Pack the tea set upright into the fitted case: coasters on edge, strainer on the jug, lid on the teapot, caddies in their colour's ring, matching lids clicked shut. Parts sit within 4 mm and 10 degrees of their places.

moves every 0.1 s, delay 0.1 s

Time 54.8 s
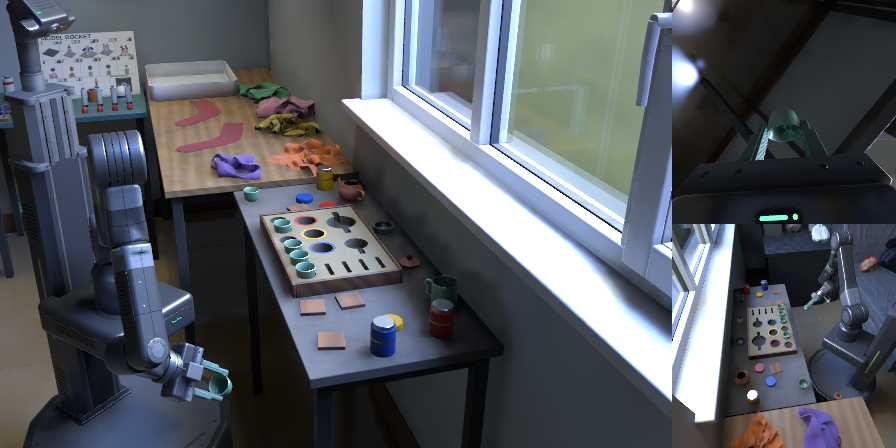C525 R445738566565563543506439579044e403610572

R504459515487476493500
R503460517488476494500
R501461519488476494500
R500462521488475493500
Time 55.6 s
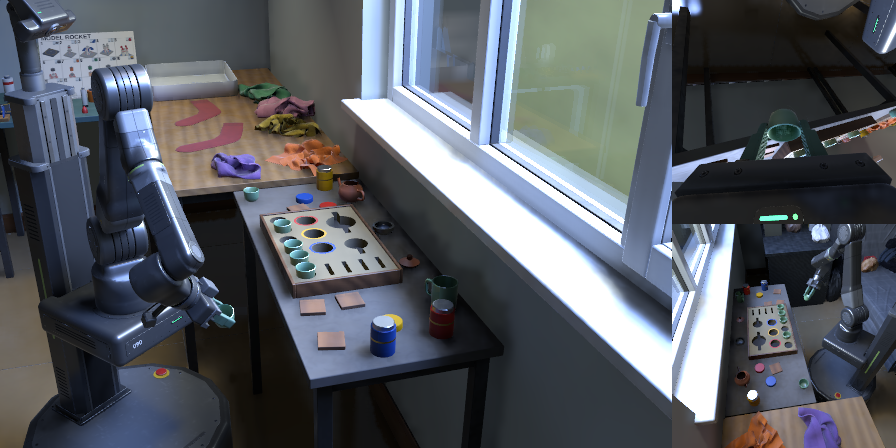C525 R445705582539572558436476573044e397590606

R495470525491474495500
R495472525491474495500
R496475526491474495500
R497477526492474495500
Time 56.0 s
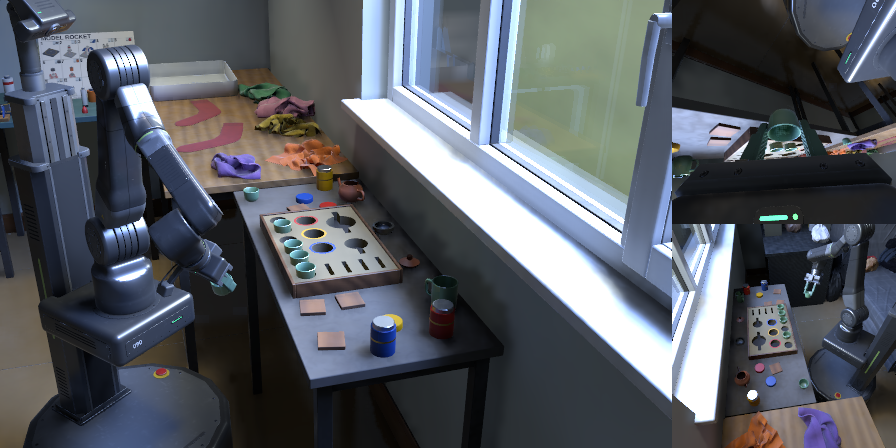C525 R443692593521578559411491544044e391585621

R498482523494476496500
R500487519496479497500
R501492513498485498500
R501495508498491499500
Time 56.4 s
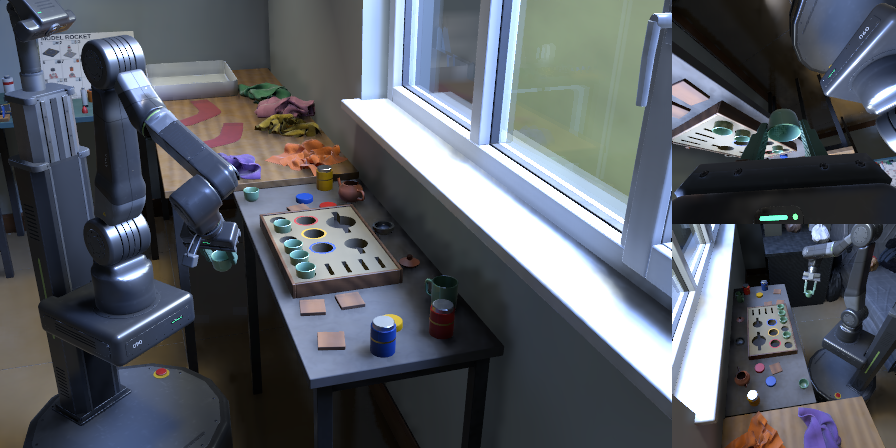C525 R443685602506582556401499511044e388584628

R501498504
hold
hold
hold
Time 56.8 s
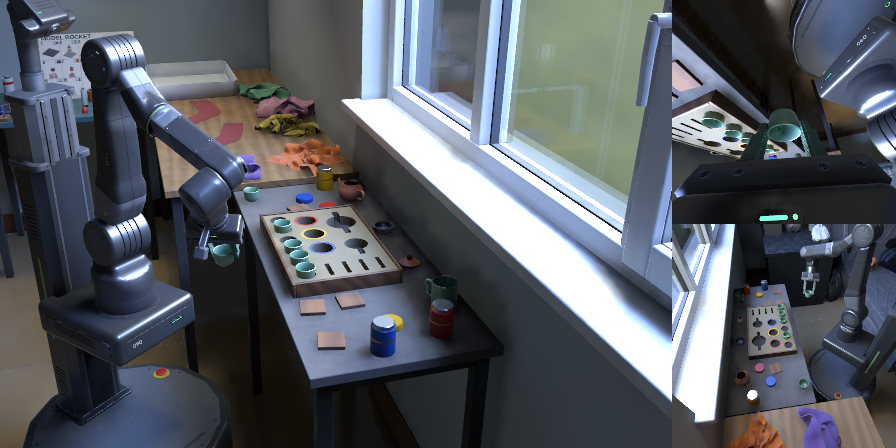C525 R443684604503583555400500506044e388584628

hold
B501500502
B502499509
B504498520
B507497531
